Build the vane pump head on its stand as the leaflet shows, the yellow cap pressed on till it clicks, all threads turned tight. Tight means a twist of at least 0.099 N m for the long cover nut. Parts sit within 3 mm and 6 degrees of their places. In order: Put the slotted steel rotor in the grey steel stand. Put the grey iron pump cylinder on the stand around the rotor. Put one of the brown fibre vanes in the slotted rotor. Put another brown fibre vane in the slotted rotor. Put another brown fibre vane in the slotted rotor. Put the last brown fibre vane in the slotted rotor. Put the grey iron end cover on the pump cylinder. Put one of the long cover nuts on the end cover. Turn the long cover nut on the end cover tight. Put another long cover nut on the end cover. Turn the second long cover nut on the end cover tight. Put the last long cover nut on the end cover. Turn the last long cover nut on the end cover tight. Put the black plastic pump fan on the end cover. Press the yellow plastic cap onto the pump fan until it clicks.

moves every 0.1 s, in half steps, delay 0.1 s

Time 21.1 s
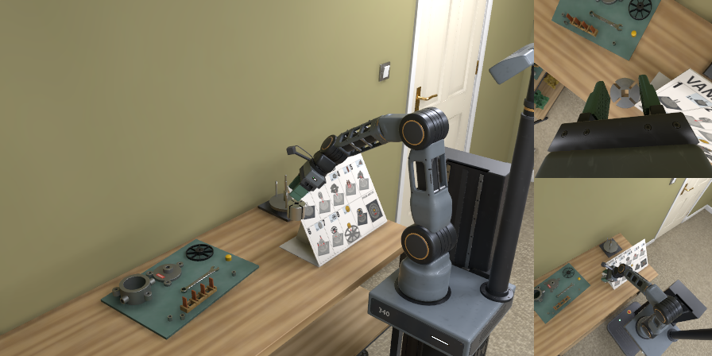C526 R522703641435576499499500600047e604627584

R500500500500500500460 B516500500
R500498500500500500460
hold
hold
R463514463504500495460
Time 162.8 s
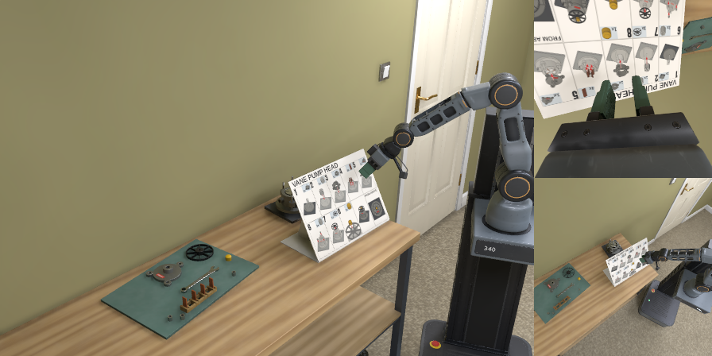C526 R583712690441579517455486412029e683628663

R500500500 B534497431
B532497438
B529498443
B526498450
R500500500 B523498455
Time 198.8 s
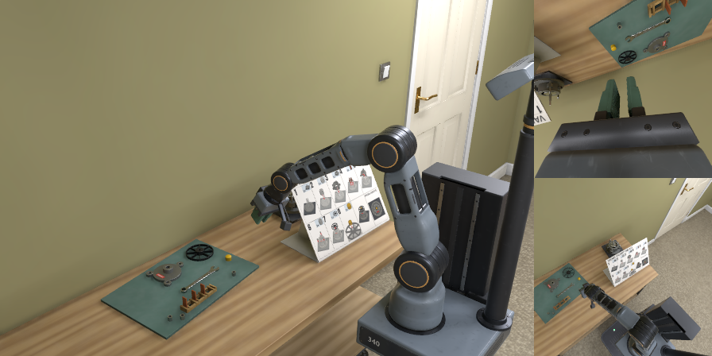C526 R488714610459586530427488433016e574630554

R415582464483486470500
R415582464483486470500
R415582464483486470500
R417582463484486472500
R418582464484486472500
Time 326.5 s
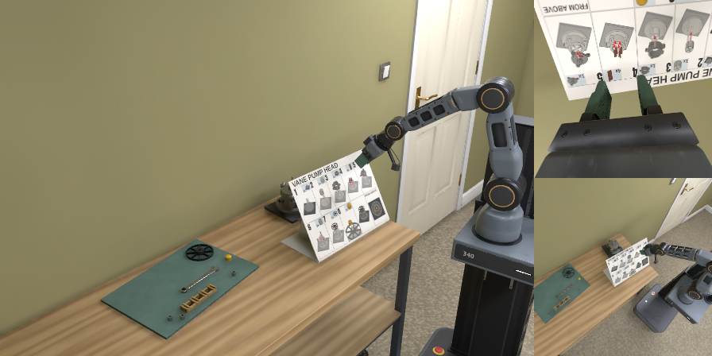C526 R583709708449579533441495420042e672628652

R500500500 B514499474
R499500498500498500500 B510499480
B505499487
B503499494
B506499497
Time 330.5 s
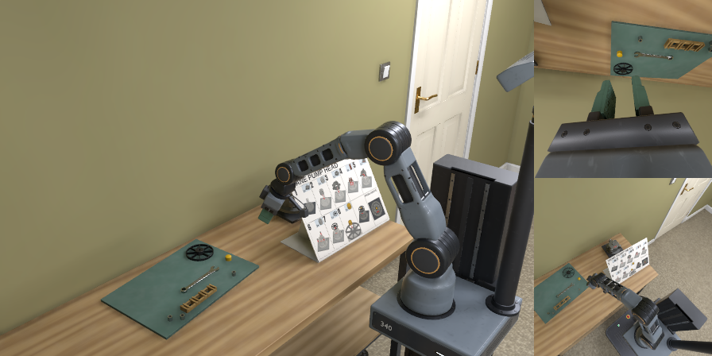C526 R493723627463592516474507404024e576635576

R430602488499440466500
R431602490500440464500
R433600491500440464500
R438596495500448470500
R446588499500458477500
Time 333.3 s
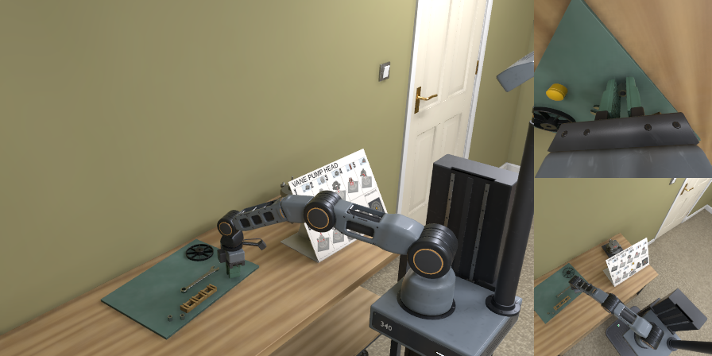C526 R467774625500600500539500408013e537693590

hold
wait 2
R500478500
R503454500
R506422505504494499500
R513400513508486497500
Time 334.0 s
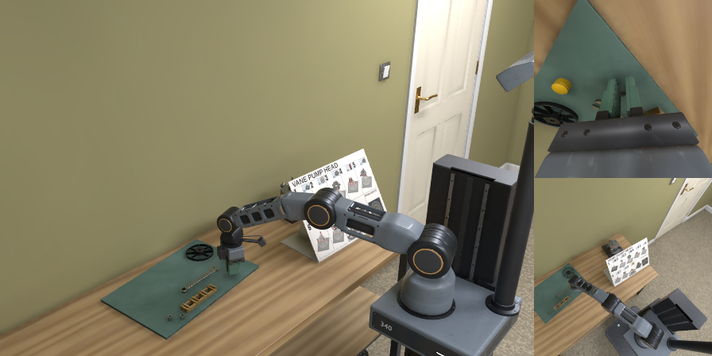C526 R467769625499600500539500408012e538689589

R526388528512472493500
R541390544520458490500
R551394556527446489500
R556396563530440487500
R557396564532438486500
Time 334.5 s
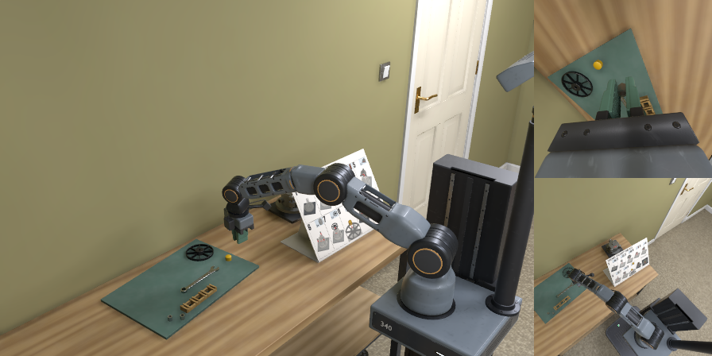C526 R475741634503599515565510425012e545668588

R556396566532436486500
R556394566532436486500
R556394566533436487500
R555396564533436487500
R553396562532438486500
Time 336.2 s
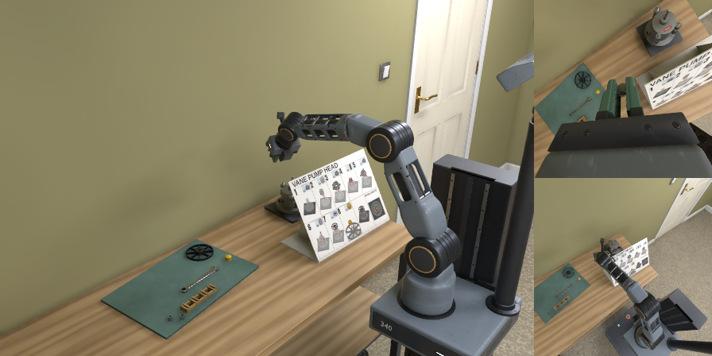C526 R504686668475577559592500538012e578636581

R502500503 B478500500
B470500500
B461500499
B453500499
B447500499
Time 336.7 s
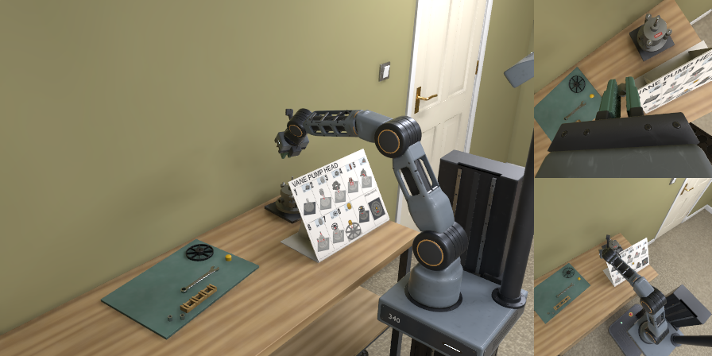C526 R513686678476577560593500538012e587636591

B442500499
B437500499
B433500499
B431500498
B430500498
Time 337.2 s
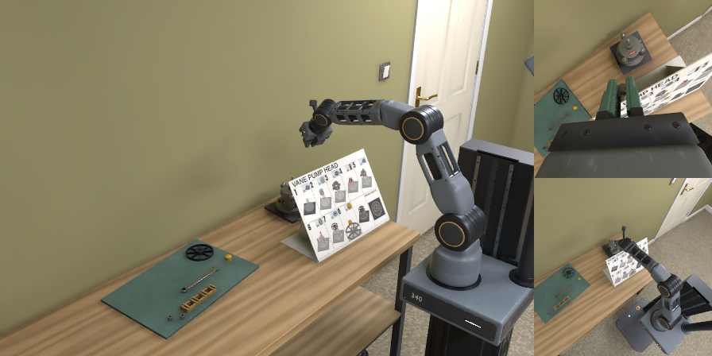C526 R536686702476577560593500538012e609636615

B430500498
B431500498
B435500498
B439500499
B444500499
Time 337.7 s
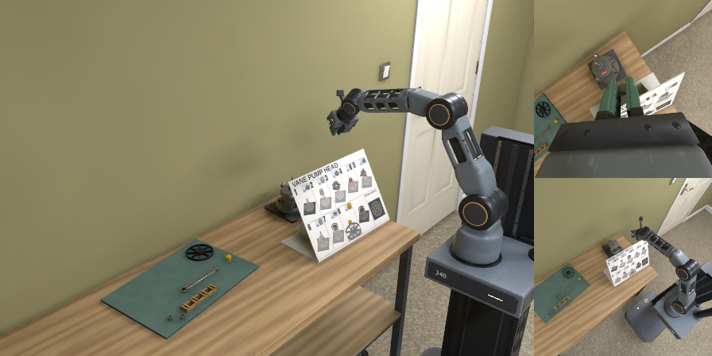C526 R562686730476577560593500537012e634636642

B450500499
B457500499
B464500499
B473500499
B482500500
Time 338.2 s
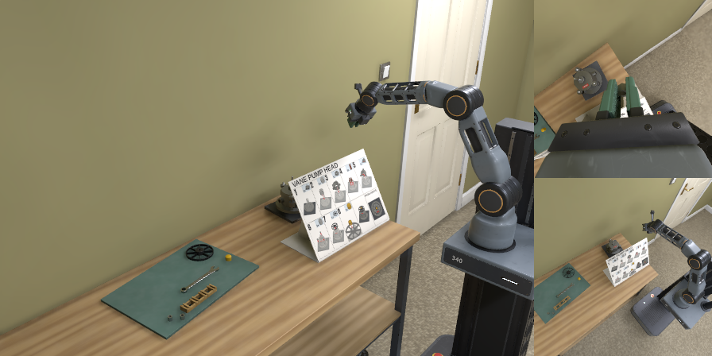C526 R581686750476577560593500537012e654636663

B491500500
B497500502
B497500508
B493500516
B489500524
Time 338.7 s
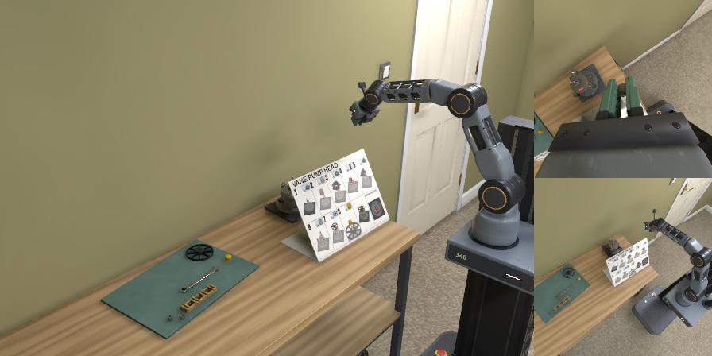C526 R583686752476577560593500537012e656636664

R500500500 B485500530
B482499538
B479499544
R500500500 B475499550
B472499554
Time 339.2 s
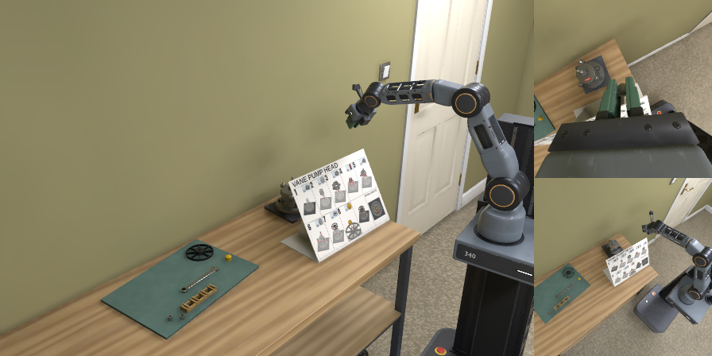C526 R576686744469577556587500548012e659636666

R500500500 B470498561
B467498566
B465498570
B463497573
B461497578
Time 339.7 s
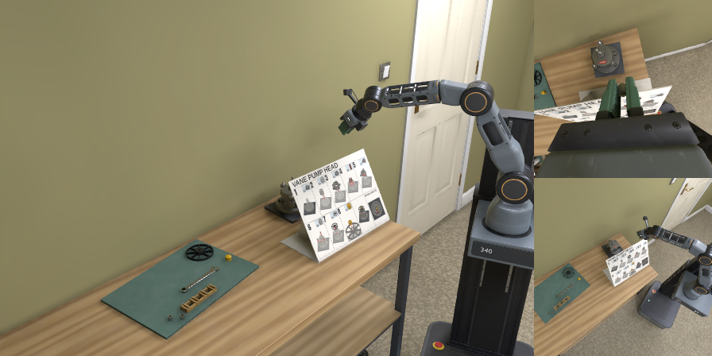C526 R567686726455577546572500569012e668636672

B460497579
R500500500 B459497580
B458497583
B458496584
B458496585
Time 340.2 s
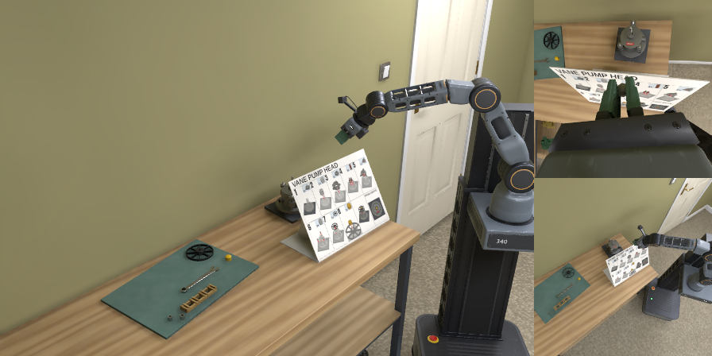C526 R562686701443577531548500588012e674636681

B458496583
B458497580
B459497579
B461497578
B462497576
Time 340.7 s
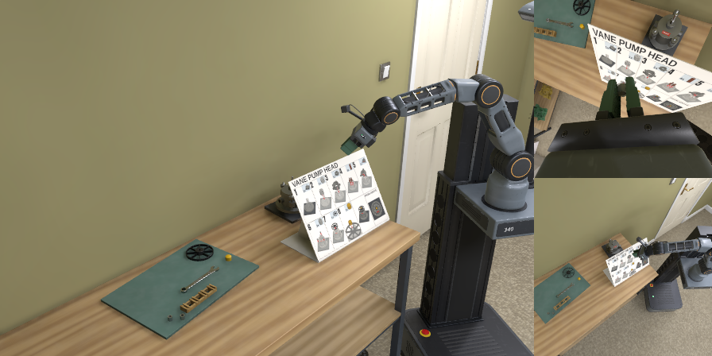C526 R564686676437577512518500598012e678636692

B464497571
B466497567
B469497562
B471498556
B474498550
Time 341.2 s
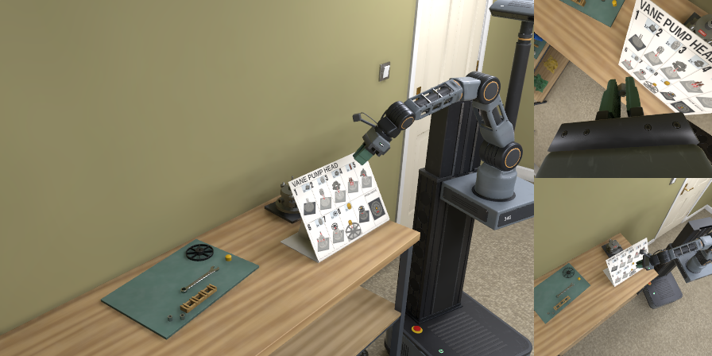C526 R572686658436577496494500600012e678636699

R499500502 B477498545
B480498539
B483498532
B487499526
R500500500 B491499519
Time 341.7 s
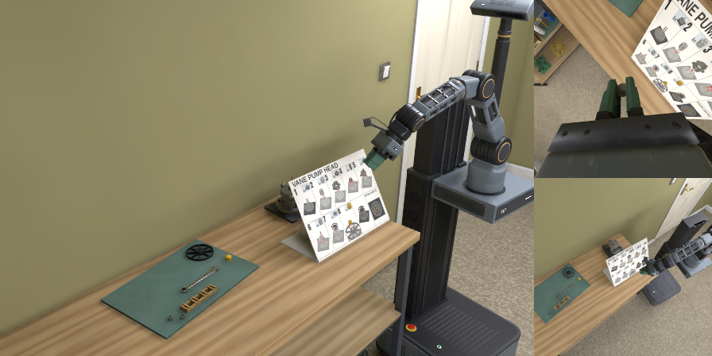C526 R579686647437577486478500598012e677636706

B495499512
R499500501 B497499507
B493499504
B484499503
B472499500
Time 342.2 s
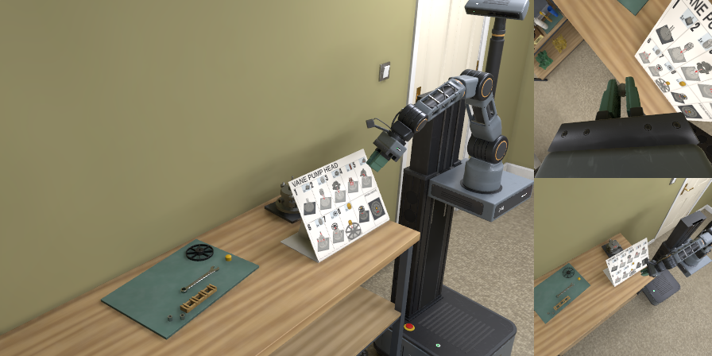C526 R580686645438577483474500597012e676636708

B461499495
B452500493
B445500493
B439500494
B435501496
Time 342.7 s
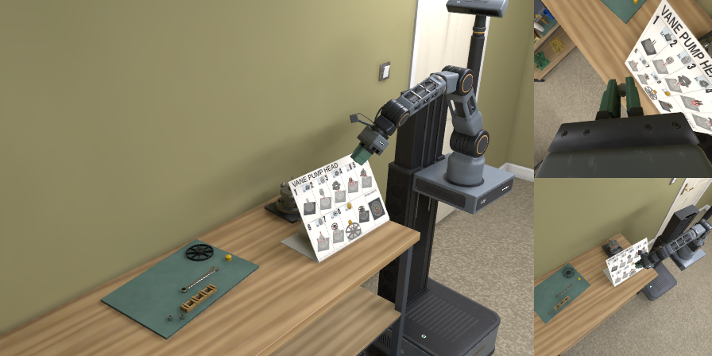C526 R567686661438577482472500596012e662636724

B434501496
B435501497
B439501498
B445501498
B453501499
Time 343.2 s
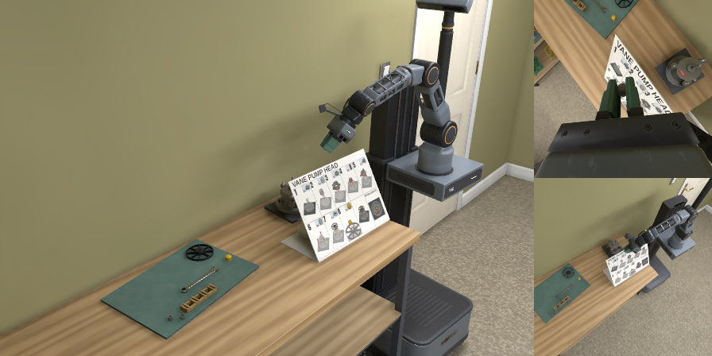C526 R544686687438577482472500596012e639636750

B462501499
B473501500
B485501500
hold
hold
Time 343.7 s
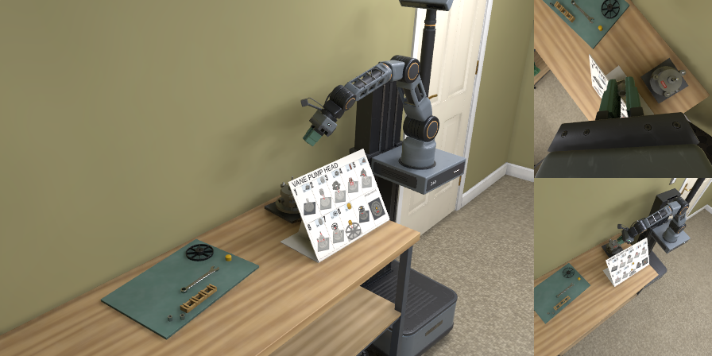C526 R532686701438577482473500596012e627636764

hold
hold
hold
hold
hold
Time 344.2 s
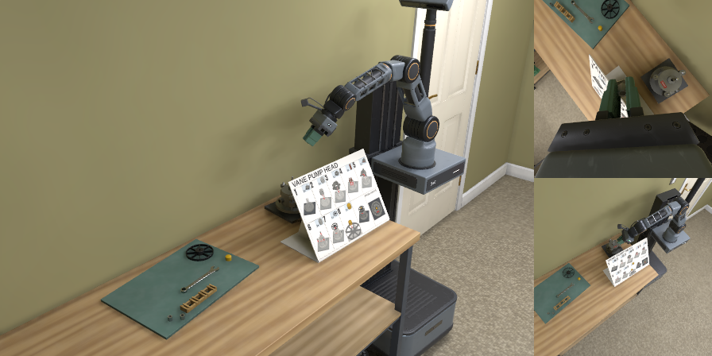C526 R532686701438577482473500596012e627636764

hold
R499486501 B500500500
R497476506501500496500
R493496515503500489500
R487534524504502482500
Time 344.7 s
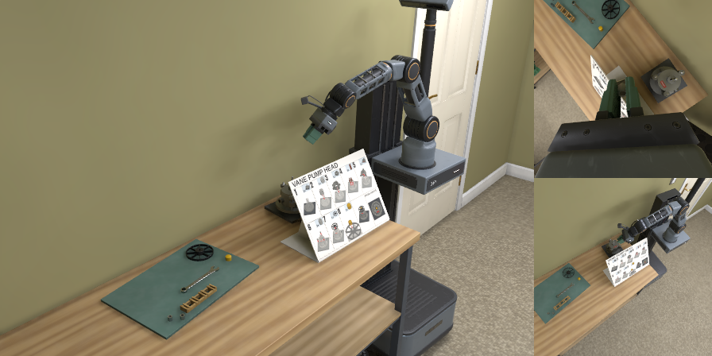C526 R532683701440578483472500596012e627637764

R480580536506504472500
R475612546509504463500
R472626552512502461500
R472628552512502461500
R474630553510504459500
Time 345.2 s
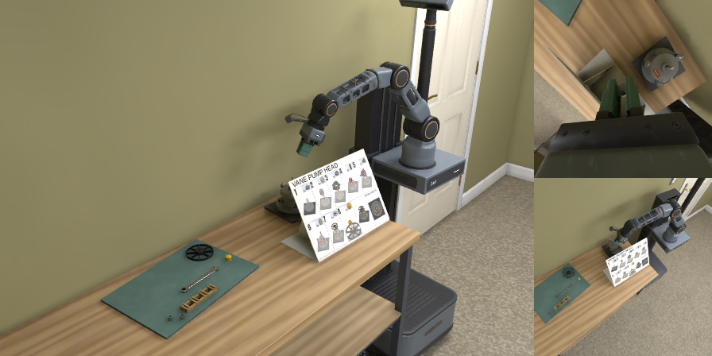C526 R526708713466594491475500597012e612647761

R475628552509504461500
R477624548509502463500
R480614542509502469500
R487590527506502480500
R494560511
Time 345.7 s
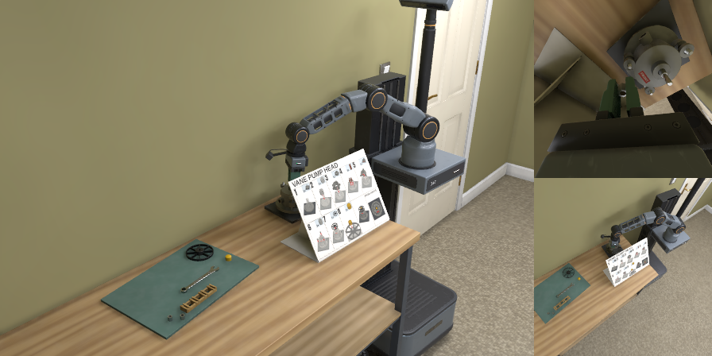C526 R521739725497600499478500598012e596665760

R500528503
hold
R500500500500500500500
hold
hold
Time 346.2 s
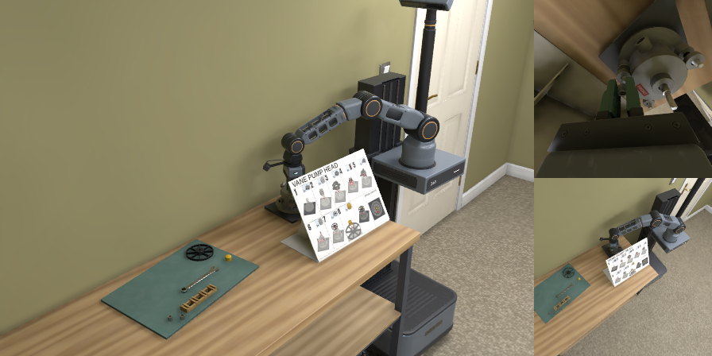C526 R520747726500600500478500598012e593670760

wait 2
R500502500
R499506501499500499500
R499510504
R500510503
R500510500
R500512500
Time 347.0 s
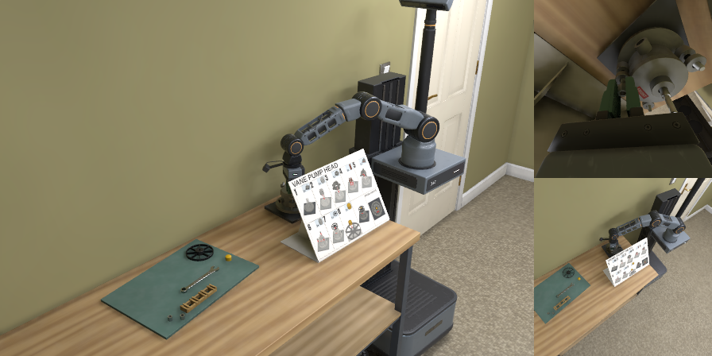C526 R520749727501600499478501598012e593671760

R500512500
R500500500
hold
hold
hold
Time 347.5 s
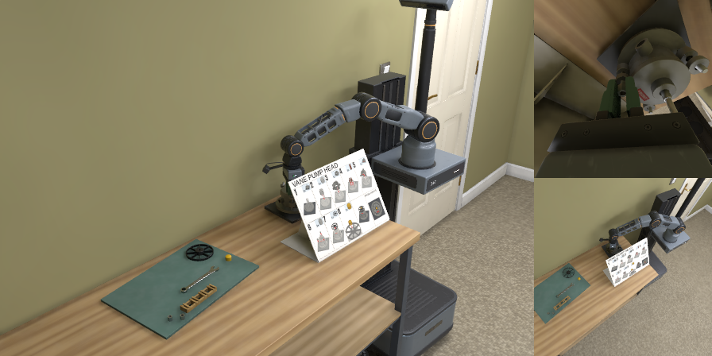C526 R520750727501600499478501598012e592672760

hold
hold
hold
R500502500
R500504500
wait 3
R500506500
hold
R501504501
hold
R501504499
hold
R500506497
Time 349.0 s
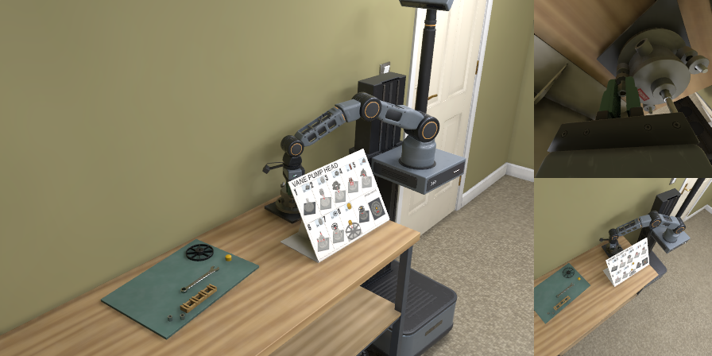C526 R520750727500600499478501598012e592672760

hold
R499504499
hold
R497504500
R496504501
R499504504
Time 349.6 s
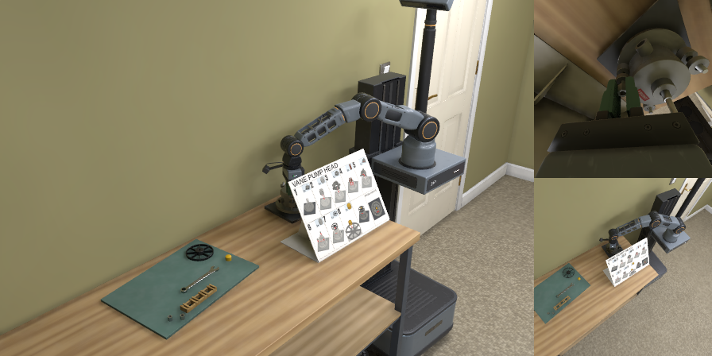C526 R519750726501600499478501598012e592672760

R501504504
hold
R504504501
R506506503
R506504500
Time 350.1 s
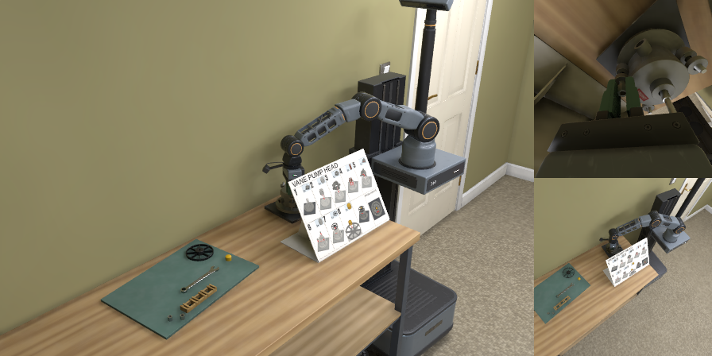C526 R520750727500600499478501598012e593671760

R506504497
R503506494
R500504497
R499502501
hold
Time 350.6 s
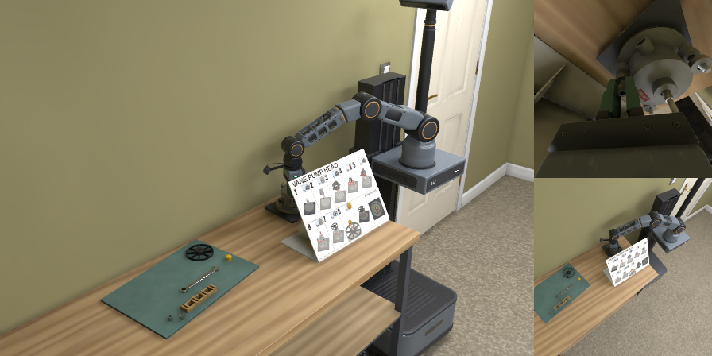C526 R520751727501600499478501598012e592672760

R499502501
R500504500
R500504500
R500504500
R500504500
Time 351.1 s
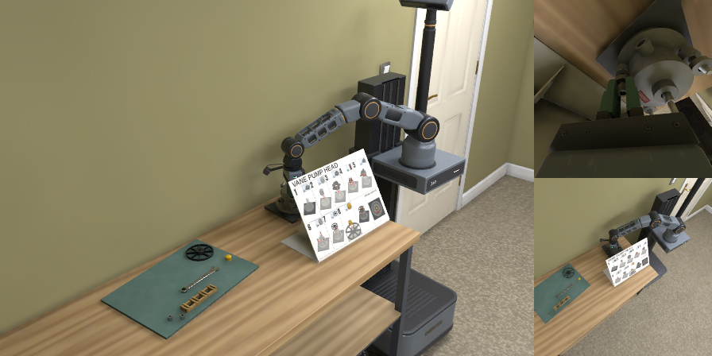C526 R520751727501600500478501598012e592672760

R500506500
hold
R500508500
hold
R500506500
R500506500501500499500
R501504501
R500500500500500500500
hold
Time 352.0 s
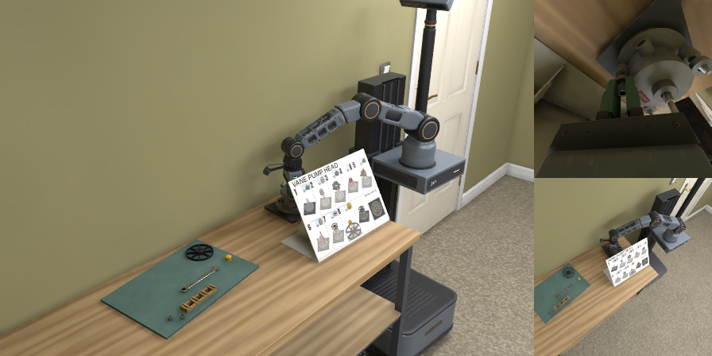C526 R520751727501600500478500598012e592672760

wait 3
R500500500500544500500
R500500500500586500500
R500500500500602500500
R500500500499604499500
R499500501499606499500
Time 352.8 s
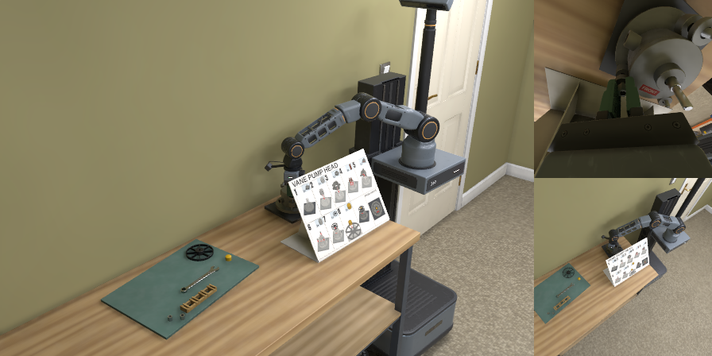C526 R520751727501600500528500596012e592672760

R500500503500604500500
R500500503500604500500
R500500503499604499500
R501500501500606497500
R503500503500606497500
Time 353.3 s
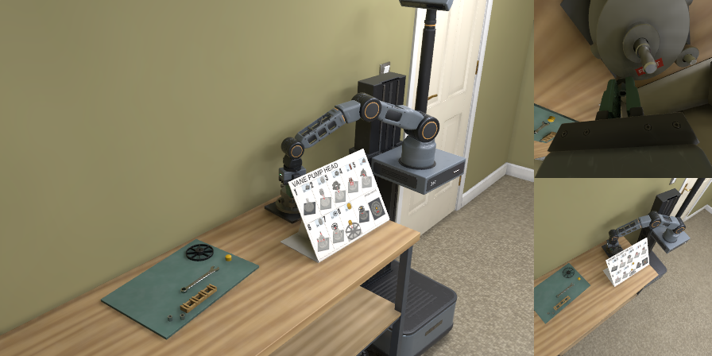C526 R520751726500600500595500530012e592672760

R503500503500604500500
R503500503500604500500
R503500503500604497500
R504500504500604497500
R504500504499604499500
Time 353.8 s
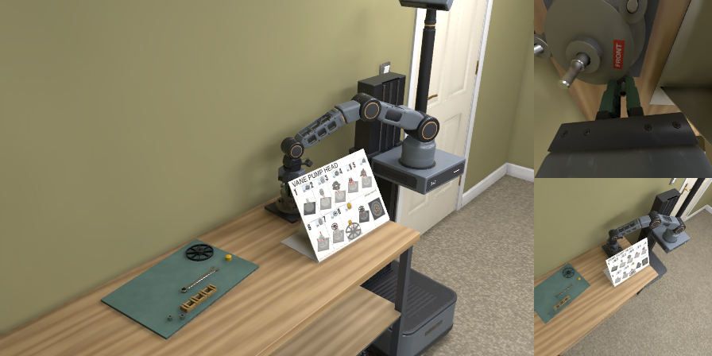C526 R520751726500600500578500438012e592673760

R506500503499604499500
R506500503500606497500
R504500501500606497500
R504500501500604497500
R506498500499604499500
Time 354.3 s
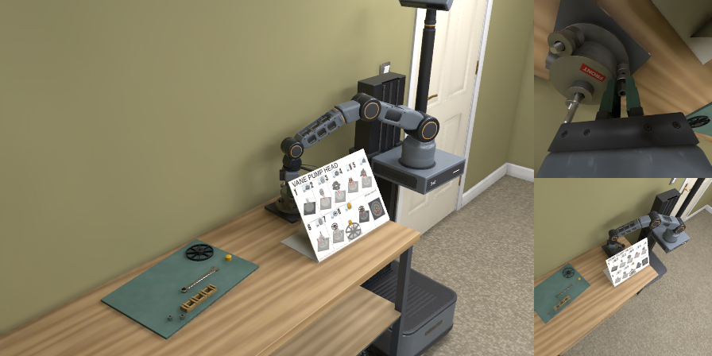C526 R519752727500600500492500400012e592672760

R506498500499604499500
R506498500499604499500
R504498499499604499500
R504498499499604499500
R504498499499604499500
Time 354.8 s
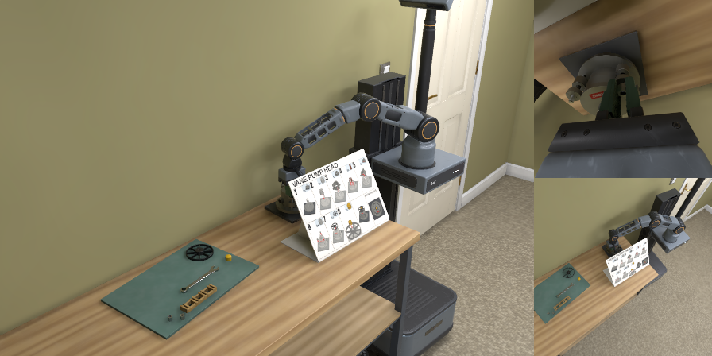C526 R520752727500600500413500451012e592672760

R503498497499606499500
R503498497499606499500
R501498499497604500500
R501498499497604500500
R501498499499598499500
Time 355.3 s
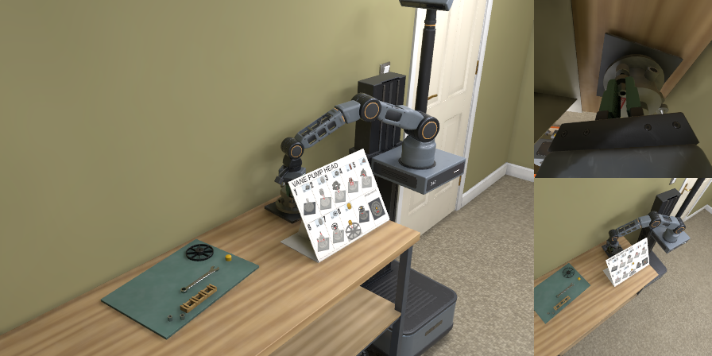C526 R520752727501600500411500545012e592672760

R501498499500560500500
R501498499500522500500
hold
hold
R499500499500498500510
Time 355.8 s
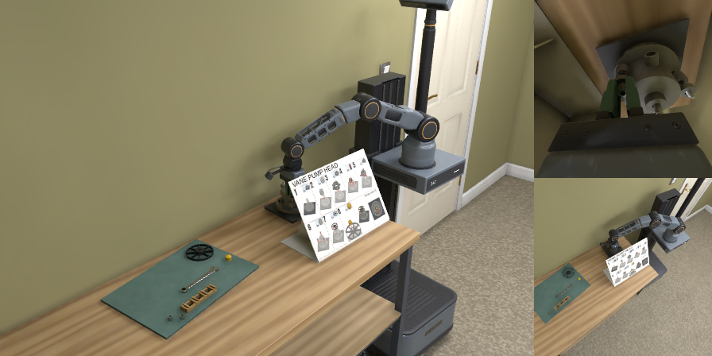C526 R520752727501600500441500581012e592672760

R499500499500492500509
R499500499500456500500
R500502500500414500500
R501500501500396500500
R501500501500392500500
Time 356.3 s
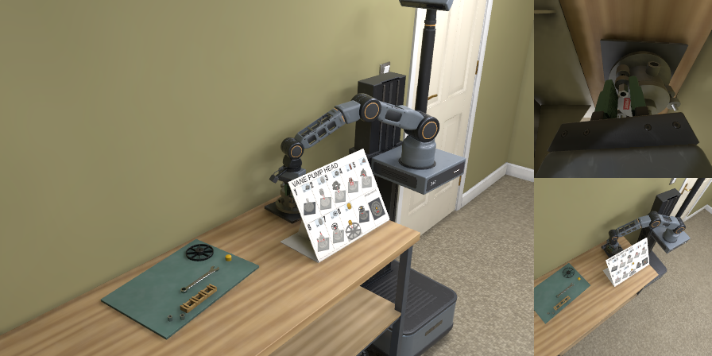C526 R520752727501600500413501549021e592673760

R500500500500392500500
R500500500500392500500
R500500500500392500500
R500500500500392500500
R500500500500394500500
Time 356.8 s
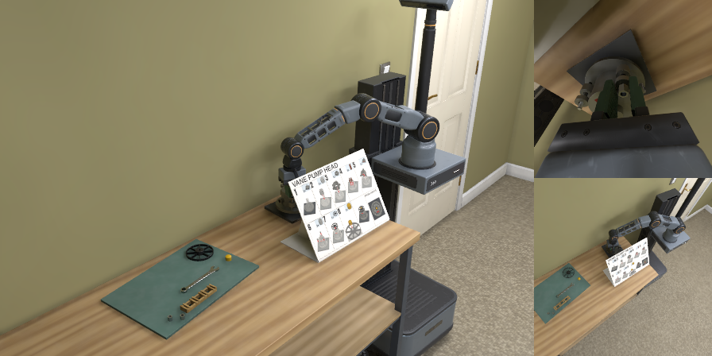C526 R520752727501600500418501443021e592673760

R501500501500394500500
R501500501499392501500
R500500500499392501500
R500498500501392501500
R500500500501392501500
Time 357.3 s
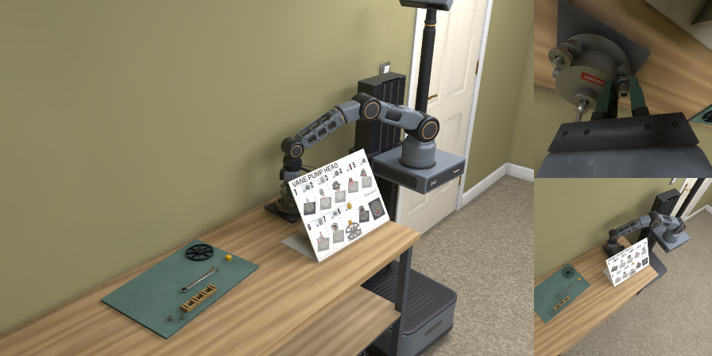C526 R520752727501600499493499400021e592672760

R500500500500392500500
R500500500500394500500
R500500500500394500500
R501500499500392500500
R500500500501392501500
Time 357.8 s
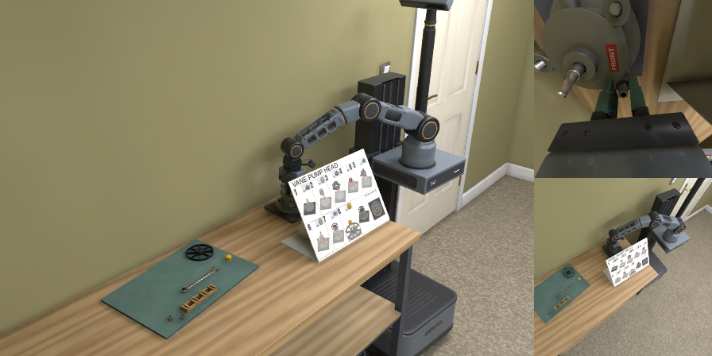C526 R520752727501600500581499441021e592673760

R500500500500392503500
R500498500500392500500
R500498500500392500500
R500500500500392500500
R500500500500394500500
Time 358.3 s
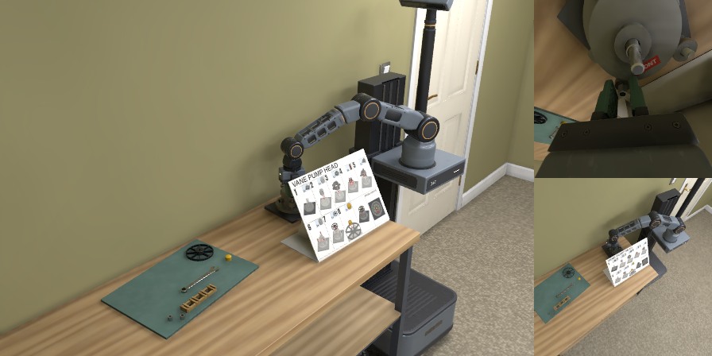C526 R520752727501600500593499537021e592673760

R500500500500394500500
R500500500499400501500
R500500500499436501500
hold
hold
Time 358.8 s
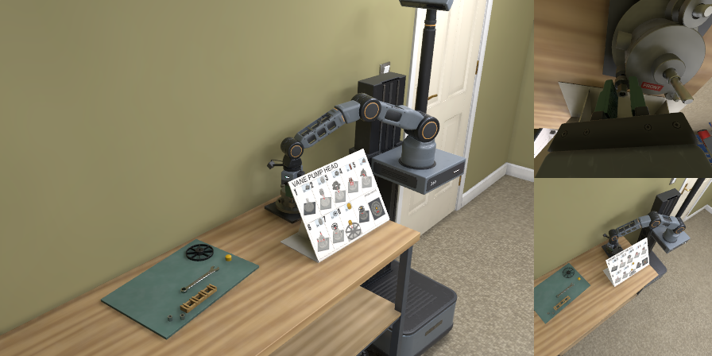C526 R520752727501600499540500592021e592673760

R500500500501500501479
hold
R501500499500500500500
hold
hold
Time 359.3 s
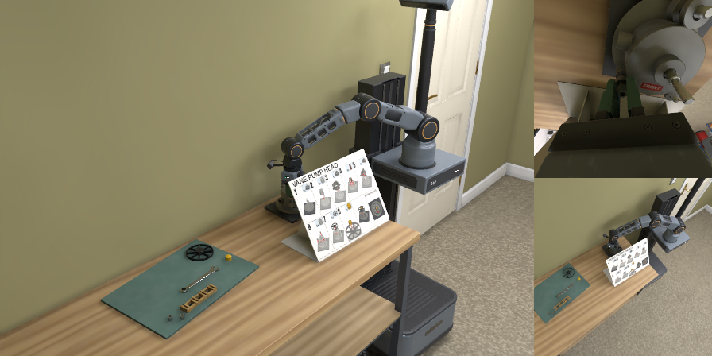C526 R520752727501600500540500592013e592673760

hold
R501500501500508500500
R501500501500546500500
R501500501499584499500
R501500501499604499500
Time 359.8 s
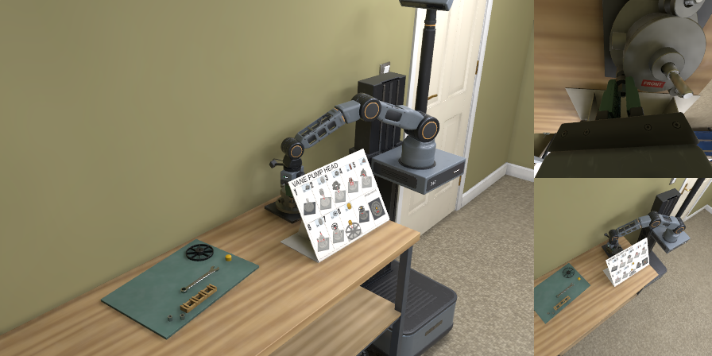C526 R520752727500600500559500581012e592672760

R501500501499608499500
R501500501500608497500
R501500501500610497500
R501500501500610500500
R501500501500608500500
